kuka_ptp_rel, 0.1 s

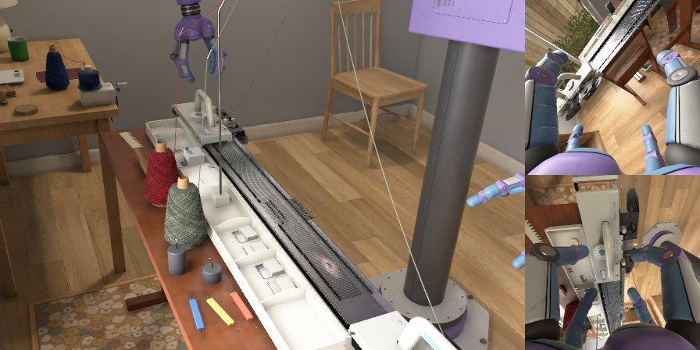R joints -21 96 77 138 -88 -93, 443 -698 180, -1 19 -98, -20 96 19, 107, tips 0 -69 179, 58 0 179, 0 58 179, -58 0 179. L joints 0 36 98 89 -58 61, 653 324 124, 67 -52 -52, -61 -79 1, 195, tips 0 110 179, 110 0 179, 0 -110 179, -110 0 179. Camera 1702 489 728, -71 -53 -47, -61 80 3

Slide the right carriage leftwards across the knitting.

R: PTP_REL {A1 2.44, A2 -3.59, A3 -2.33, A4 -0.15, A5 -1.89, A6 -2.44}
R: GRIP(94.3)
R: SET_thumb({thumb_x 0.0, thumb_y 3.6, thumb_z 0.0})
R: SET_index({index_x -1.2, index_y 0.0, index_z 0.0})
R: SET_middle({middle_x 0.0, middle_y -1.2, middle_z 0.0})
R: SET_ring({ring_x 1.2, ring_y 0.0, ring_z 0.0})
L: PTP_REL {A1 -0.07, A2 0.06, A3 0.13, A4 -0.03, A5 0.06, A6 0.05}
